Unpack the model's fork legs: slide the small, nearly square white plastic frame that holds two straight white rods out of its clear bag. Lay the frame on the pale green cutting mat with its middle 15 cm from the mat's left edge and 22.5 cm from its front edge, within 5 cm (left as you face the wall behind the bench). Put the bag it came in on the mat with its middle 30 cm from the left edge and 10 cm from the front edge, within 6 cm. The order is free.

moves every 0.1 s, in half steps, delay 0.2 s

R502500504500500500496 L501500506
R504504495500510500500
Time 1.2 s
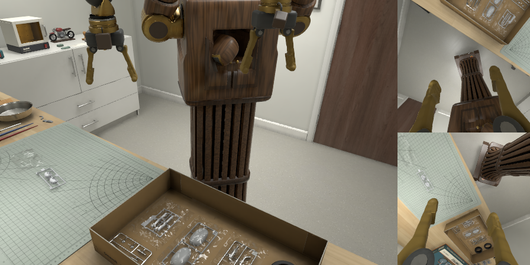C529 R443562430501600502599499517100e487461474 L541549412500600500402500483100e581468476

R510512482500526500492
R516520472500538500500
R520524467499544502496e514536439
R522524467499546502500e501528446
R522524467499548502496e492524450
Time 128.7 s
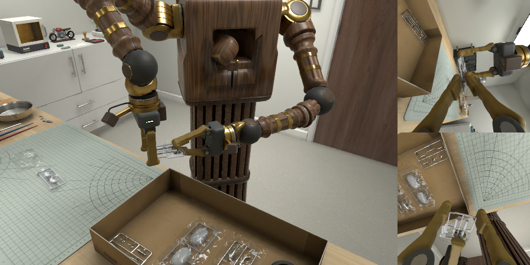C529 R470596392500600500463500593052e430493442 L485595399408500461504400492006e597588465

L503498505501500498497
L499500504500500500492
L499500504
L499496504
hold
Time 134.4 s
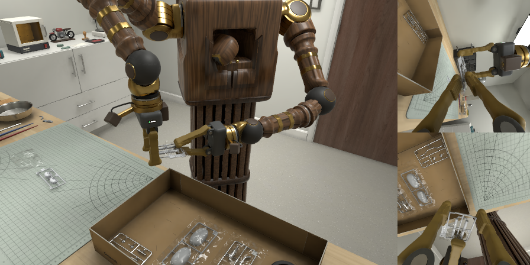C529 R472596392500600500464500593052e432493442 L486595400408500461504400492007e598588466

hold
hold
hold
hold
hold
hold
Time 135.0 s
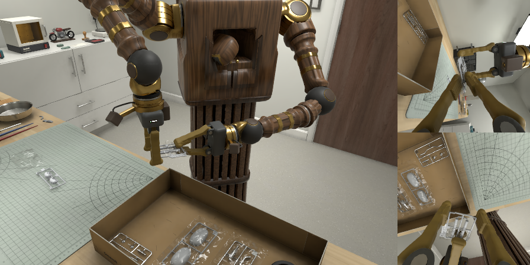C529 R472596393500600500464500593052e432492442 L486595400408500461504400491007e598588466

hold
hold
hold
hold
hold
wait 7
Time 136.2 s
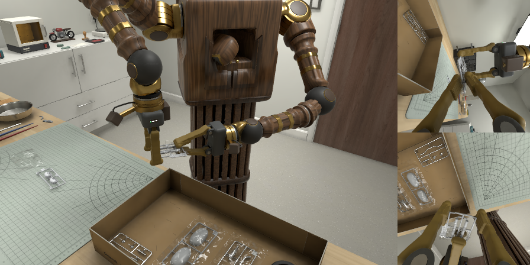C529 R472596393500600500464500593052e432492442 L486595400408500461504400491006e598588466

hold
hold
hold
hold
hold
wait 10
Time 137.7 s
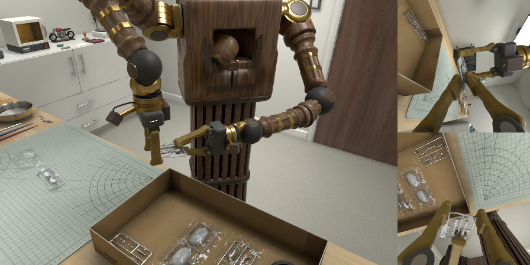C529 R472596393500600500464500593052e432492442 L486595400408500461504400491006e598588466

hold
hold
hold
hold
hold
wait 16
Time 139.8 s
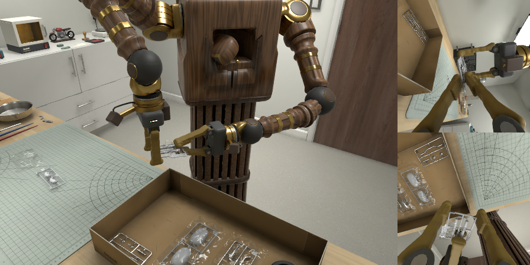C529 R472596393500600500464500593052e432492442 L486595400408500461504400491006e598588466

hold
R499498504500500500510
hold
R501498506
R506500508
R512500510
R515500510500500500492
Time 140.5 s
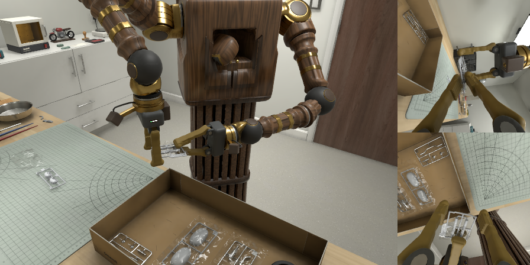C529 R472596393500600500464500593062e432492442 L485595399408500461504400491006e598588466

R514498509
R511498509
R509498508
hold
hold
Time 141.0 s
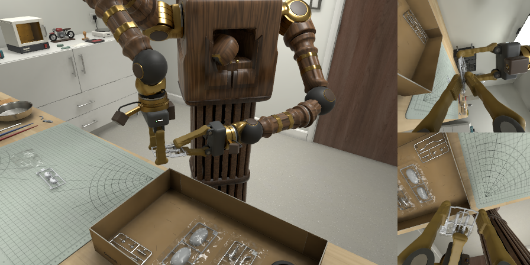C529 R475596394500600500464500593054e434492441 L485595399408500461504400491006e598588466

hold
R499498504500500500492
hold
hold
R497498503499500502490 L500498503498500499495
